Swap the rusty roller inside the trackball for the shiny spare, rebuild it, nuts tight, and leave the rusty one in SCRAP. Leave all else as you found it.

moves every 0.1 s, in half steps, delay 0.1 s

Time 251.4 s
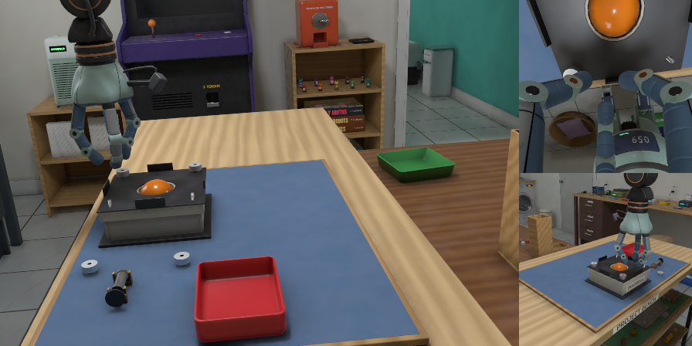C520 R435567459500600500441500419031t500476647i521512647m480512646e372447443

R501506536500536500500
R500510534500534500500
R500516528500532500500
R501518520502528500500
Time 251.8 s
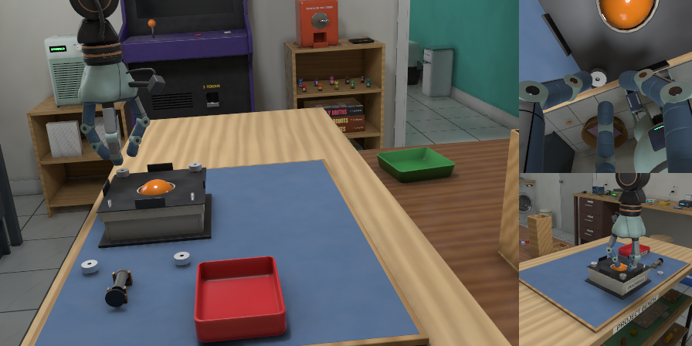C520 R436569467500600499422500437031t500476647i521512647m480512646e374448446

R499512510502516500500
hold
R500500500
hold
hold
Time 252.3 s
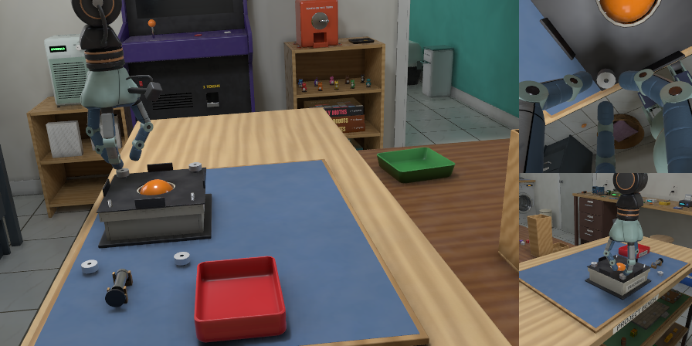C520 R436571469500600500416500446031t500476647i521512647m480512646e375449447

hold
R500512498500502500500
R498524498
R500528498
R500522498
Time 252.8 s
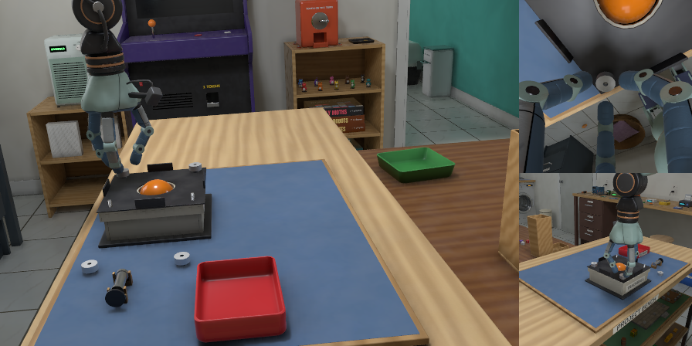C520 R435573468500600500416500446031t500476647i521512647m480512646e377450448

R500512500
R500504500
hold
hold
Rt500506500i495497500m504498500
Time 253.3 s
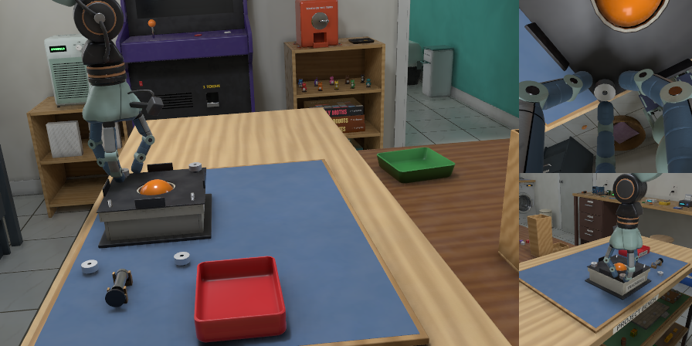C520 R435577468500600500416500446031t500476647i521512647m480512646e379451448

hold
Rt500506500i495497500
Rt500506500i495497500m504498500
Rt500503500i495497500m504498501
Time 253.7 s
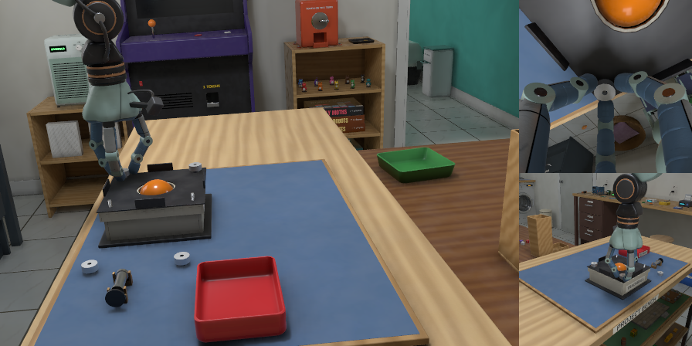C520 R435576468500600500416500446020t500482647i516509647m484510646e379451448

Rt500500499i499499499m504498500
Rt500505498i495497497m503498498
Rt500511495i489494494m509494494
Rt500514494i485491492m513492492
Rt500511495i488493493m510493494
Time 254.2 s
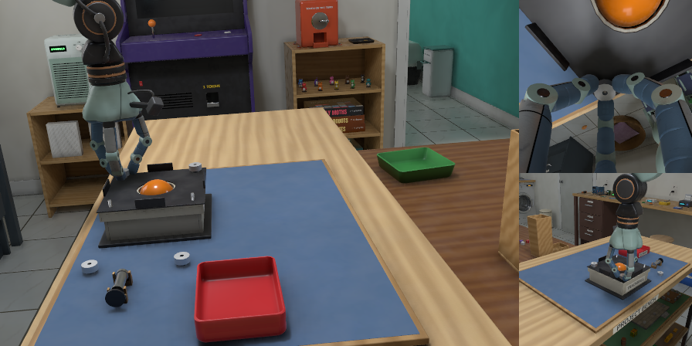C520 R436577468500600500416500446016t500484647i514508647m486509646e379451448

R498500500500474500500
R498500500500430500500i489493494
R498500500500400500500t500511495i488492494m511494494
R498498500500392500500t500513494i487491492m513493493
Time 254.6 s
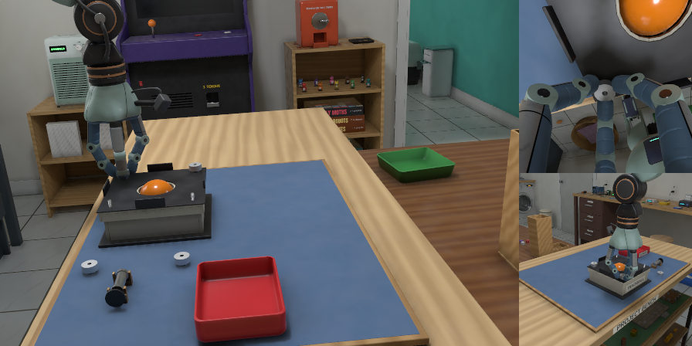C520 R436577468500600500439500421016t500484647i513508646m486508646e379451448

R498498500500390500500t500514493i485490491m514492492
R498500500500388500500i484490490m515491491
R498500500500388500500
R498498498500388500500
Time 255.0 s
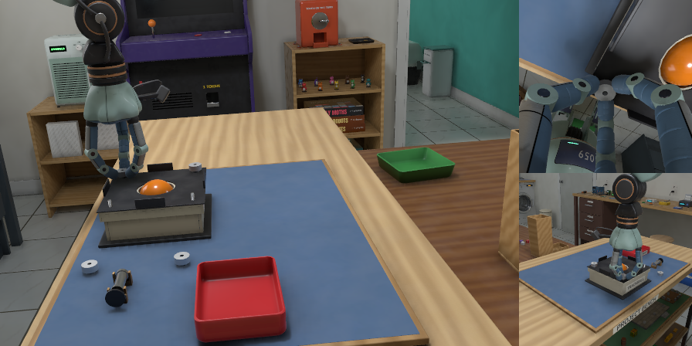C520 R436577468500600500517500401015t500485647i513508646m486508646e379451448

R498498498500390500500
R498498498500388500500
R498498498500388500500
R500498498500388500500
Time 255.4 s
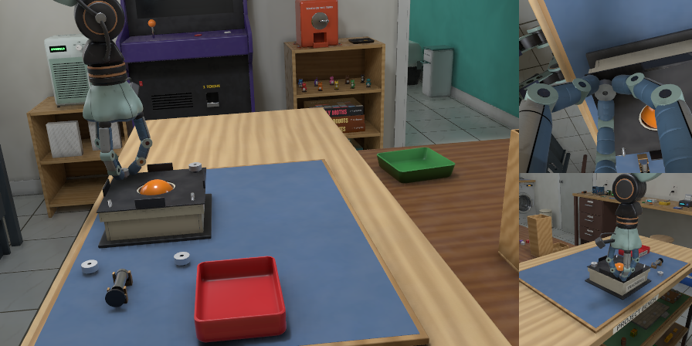C520 R436576469500600500585500447015t500485647i513508646m486508646e379451448

R500498498500390500500
R500498498500390500500
R500498498500388500500
R500498498500388500500
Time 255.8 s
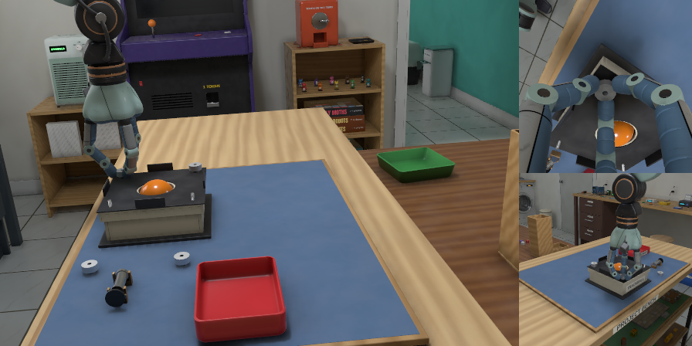C520 R435576469499600500596501527015t500485647i513508646m486509646e379451448

R500498498500390500500
R500498498500388500500i485489490
R500498498502388500500
R502498498502390500500
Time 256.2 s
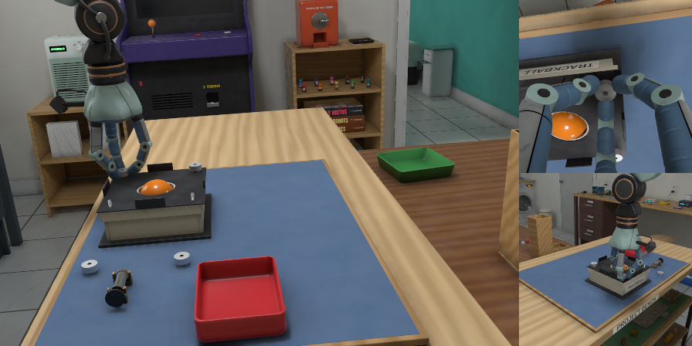C520 R435576468499600500544501590015t500485647i513508646m486509646e379451448

R502498500500390498500
R500498500500390498500
R500498500500392500500
R502498500500390500500
